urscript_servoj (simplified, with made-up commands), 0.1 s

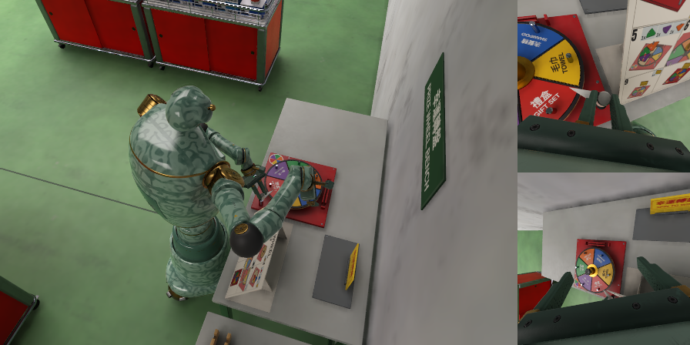R joints 53 129 -40 140 119 -58 -96, 321 -421 394, 54 2 -84, -57 -73 -37, 110. L joints 40 4 -79 104 59 -77 -159, 278 -182 109, 4 -63 -77, -100 -5 -1, 23. Torso joints 390. Base. Camera -330 -825 1501, 40 43 -81, 76 -65 2
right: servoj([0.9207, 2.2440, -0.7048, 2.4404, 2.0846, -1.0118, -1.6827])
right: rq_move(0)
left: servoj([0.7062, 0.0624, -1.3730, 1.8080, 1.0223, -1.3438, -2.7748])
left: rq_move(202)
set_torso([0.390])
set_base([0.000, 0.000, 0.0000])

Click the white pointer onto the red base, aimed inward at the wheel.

right: servoj([0.9204, 2.2440, -0.7038, 2.4407, 2.0846, -1.0120, -1.6819])
left: servoj([0.7032, 0.0617, -1.3743, 1.8054, 1.0198, -1.3498, -2.7631])
left: rq_move(233)
